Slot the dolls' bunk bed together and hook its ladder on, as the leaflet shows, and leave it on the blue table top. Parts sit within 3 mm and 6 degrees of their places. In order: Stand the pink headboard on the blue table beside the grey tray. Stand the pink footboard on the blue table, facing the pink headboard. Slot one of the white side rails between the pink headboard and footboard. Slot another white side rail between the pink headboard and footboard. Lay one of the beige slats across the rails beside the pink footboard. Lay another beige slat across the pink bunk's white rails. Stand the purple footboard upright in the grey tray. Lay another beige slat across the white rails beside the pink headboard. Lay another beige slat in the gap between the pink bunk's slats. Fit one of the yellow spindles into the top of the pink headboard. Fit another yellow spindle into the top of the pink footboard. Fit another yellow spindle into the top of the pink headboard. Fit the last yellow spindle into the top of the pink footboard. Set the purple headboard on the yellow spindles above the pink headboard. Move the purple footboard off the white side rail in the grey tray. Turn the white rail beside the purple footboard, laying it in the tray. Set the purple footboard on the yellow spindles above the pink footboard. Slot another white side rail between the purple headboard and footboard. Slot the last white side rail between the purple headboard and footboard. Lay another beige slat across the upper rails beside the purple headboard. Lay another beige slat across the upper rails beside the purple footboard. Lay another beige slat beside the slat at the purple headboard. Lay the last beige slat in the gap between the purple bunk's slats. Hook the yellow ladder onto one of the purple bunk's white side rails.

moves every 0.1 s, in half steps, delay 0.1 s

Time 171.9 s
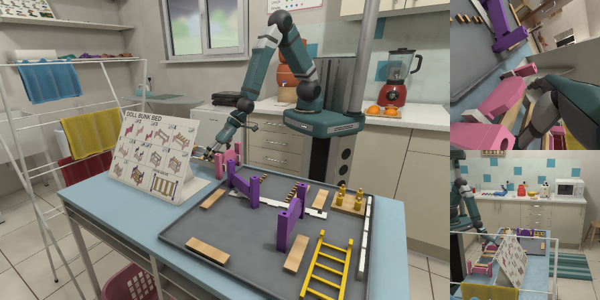C522 R490596482469593520439497421096t513479617i520614619m504628615e559469516

R510442461498496495500t502498499i501503498m500493502
R518456438494494493500m500494501
R518472432494496493500m500496501
R517484435495496491500t500499500
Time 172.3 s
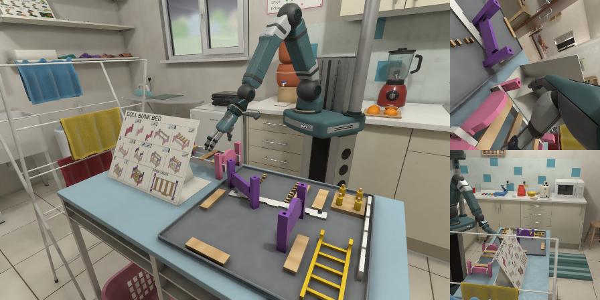C522 R492583474471594518441497420096t515477617i521617617m504621617e569464518

R515488428495496491500
R514488417495496491500m500499500
R508488405493496491500
R497488399495496491500
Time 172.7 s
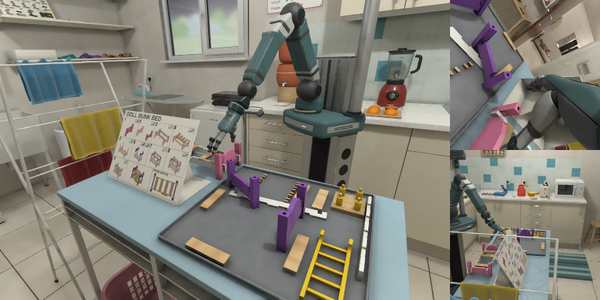C522 R495580458477596513443498418096t515477617i521617617m504619618e570465513

R487490399495496491500
R478490404496498494500
R474492419496500494500
R474498434
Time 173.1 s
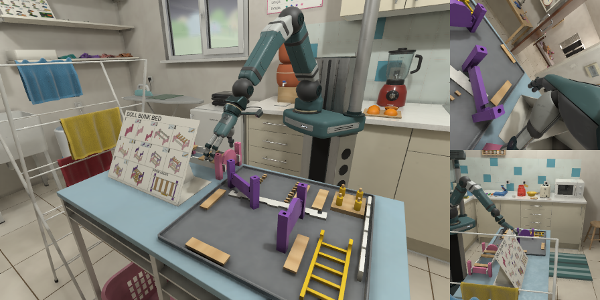C522 R492578437483598510445499416096t515477617i521617617m504618618e565470504

R471512440496500498500
R470532442497502497500
R477560453
R484582467
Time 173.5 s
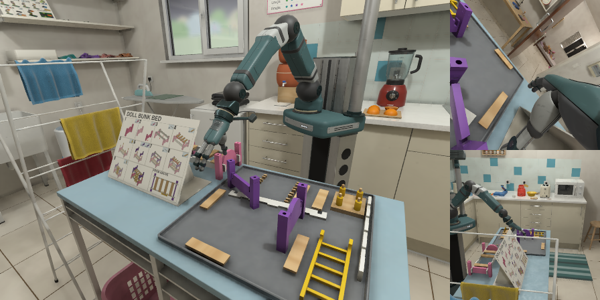C522 R486581423486599509444500417096t515477617i521617617m504618618e559479496

R492588483497500501500
R498586495
R502568501
R501544503
